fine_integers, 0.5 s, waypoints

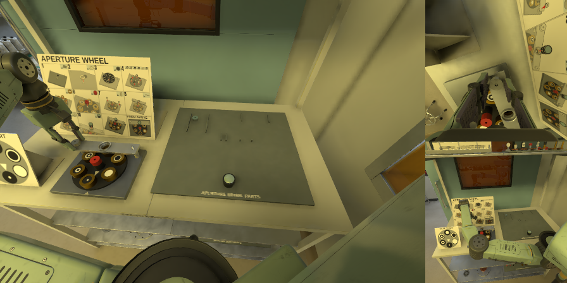R 798 185 883, 0 0 -100, 61 -79 0, 32. Base. Camera 225 -38 1310, 59 -32 -74, -48 -88 0
79781,18491,88331,29692,10168,-70,3151,0,0,0

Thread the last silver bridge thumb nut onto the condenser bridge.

79645,18238,91328,29705,10209,-22,3350,5,-9,-2
